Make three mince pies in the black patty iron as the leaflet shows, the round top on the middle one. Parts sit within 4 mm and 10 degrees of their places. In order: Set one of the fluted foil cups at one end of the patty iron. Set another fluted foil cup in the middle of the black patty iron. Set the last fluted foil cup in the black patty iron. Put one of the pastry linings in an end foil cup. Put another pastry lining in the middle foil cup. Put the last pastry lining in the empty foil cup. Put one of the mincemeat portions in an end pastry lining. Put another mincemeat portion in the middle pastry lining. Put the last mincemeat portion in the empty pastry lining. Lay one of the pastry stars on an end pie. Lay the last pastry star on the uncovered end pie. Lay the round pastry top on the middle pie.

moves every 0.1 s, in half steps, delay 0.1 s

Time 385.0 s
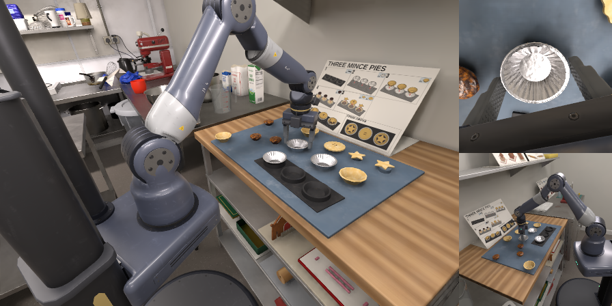C530 R557602434500600500581500441081e501492397

hold
R499500498500500500497
hold
R499498498499500498497
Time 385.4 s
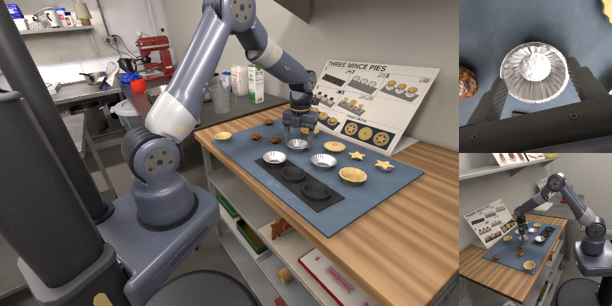C530 R557602433500600500581500441074e501492397

hold
R498498501
hold
hold
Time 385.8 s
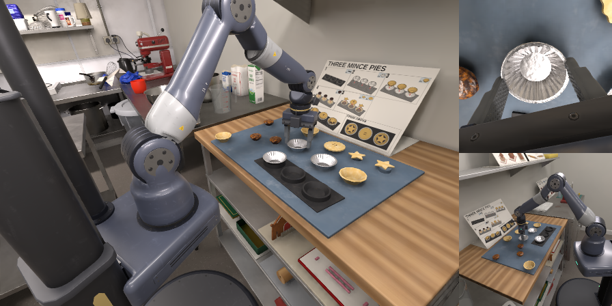C530 R557602434500600500581500441071e501492397

hold
R499496498
R499492498
R499488498
R499482498
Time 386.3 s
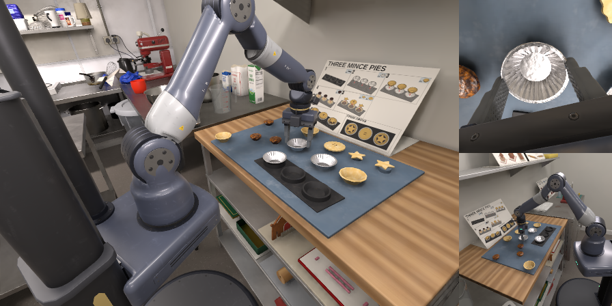C530 R557601434500600500581500441071e501491396

R498464496500498500500
R495450489500496500500
R486452460
R476464428501496502500
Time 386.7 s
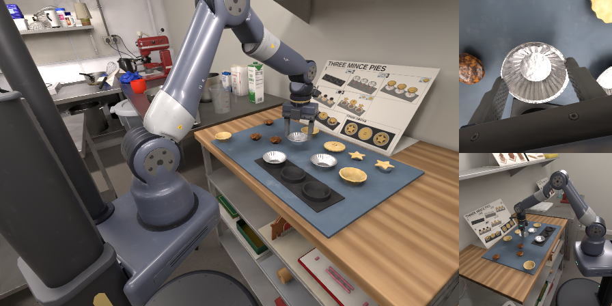C530 R555592430500600500582499443071e496486392

R469480409
R468494400500498500500
R468500400500496500500
R466498401
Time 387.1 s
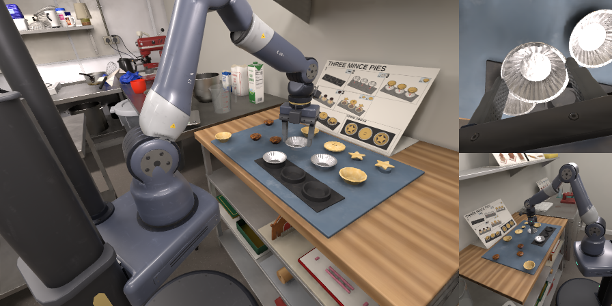C530 R548590410500600501584500445071e489479381

R468498405500496500500
R471500417
R479500439498498501500
R486498460498496501500
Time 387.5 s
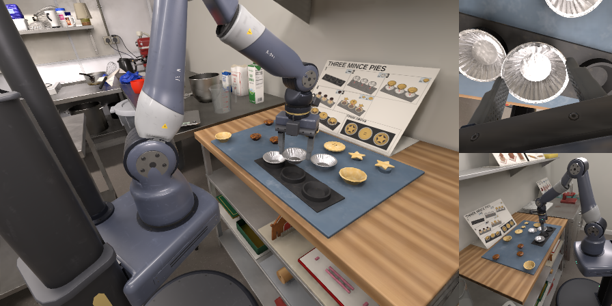C530 R542590392500600501585500447071e483474373

R494498483
R499500494
hold
R500500500
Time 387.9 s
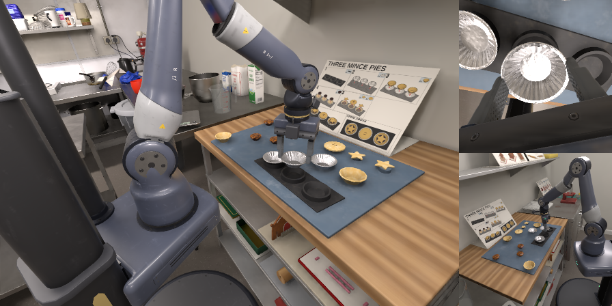C530 R541590390500600500585500448071e483474372

hold
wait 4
R498512501
R498528501
R500542500
